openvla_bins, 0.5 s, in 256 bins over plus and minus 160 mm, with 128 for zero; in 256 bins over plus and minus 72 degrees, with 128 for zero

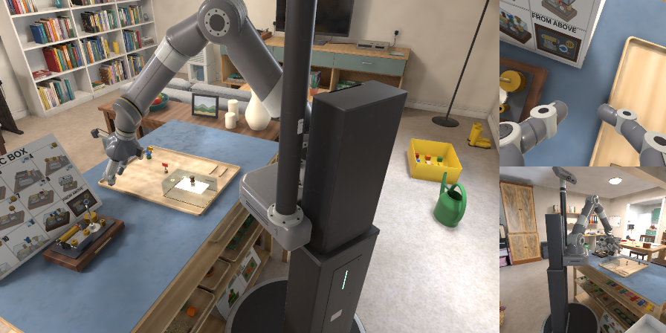R -461 28 1118, -39 73 56, 15 -55 82, 36, tips 0 -31 176, 30 124 157, 0 29 178, -30 124 157. Base. Camera 1566, 0 -84 -54

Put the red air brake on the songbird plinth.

168 89 199 159 82 85 58 128 128 129 128 129 127 128 129 129 128 129 127 128 128 128
